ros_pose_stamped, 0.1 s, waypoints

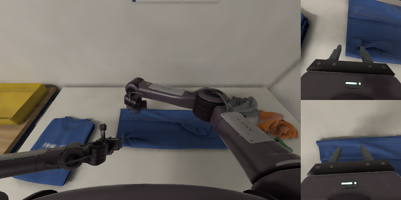R 562 70 881, 43 -5 -90, 0 -100 6, 60. L 374 191 855, 58 -4 -82, 0 -100 5, 59. Base. Head 0 50. Camera 133 1 1480, 64 0 -77, 0 -100 0
right_pose: {position: {x: 0.5619, y: 0.0704, z: 0.8810}, orientation: {x: 0.976, y: 0.007, z: 0.218, w: 0.027}}
right_gripper: {position: 0.0600}
left_pose: {position: {x: 0.3745, y: 0.1909, z: 0.8547}, orientation: {x: 0.953, y: 0.009, z: 0.302, w: 0.026}}
left_gripper: {position: 0.0595}
base: {forward: 0.0000, left: 0.0000, turn_left: 0.000}
head: {pan: -0.001, tilt: 0.871}

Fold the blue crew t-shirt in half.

right_pose: {position: {x: 0.5617, y: 0.0705, z: 0.8807}, orientation: {x: 0.976, y: 0.007, z: 0.218, w: 0.027}}
left_pose: {position: {x: 0.3743, y: 0.1829, z: 0.8543}, orientation: {x: 0.953, y: 0.008, z: 0.302, w: 0.027}}
base: {forward: -0.0008, left: 0.0066, turn_left: 0.000}
head: {pan: -0.012, tilt: 0.870}
